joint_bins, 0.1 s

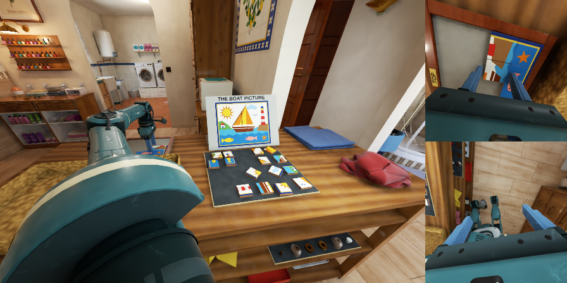R joints 161 37 -125 90 -38 107 -136, 357 -214 398, 0 0 -100, 0 -100 0, 110. L joints 77 98 -88 39 -80 85 -87, 161 805 37, 0 -1 -100, -46 -89 1, 58. Torso joints 349. Base. Head 57 30. Camera 79 76 442, 47 73 -50, 84 -55 0

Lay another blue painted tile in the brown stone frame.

128 128 128 127 128 128 128 255 133 133 137 141 118 135 130 135 127 128 128 128 128 128
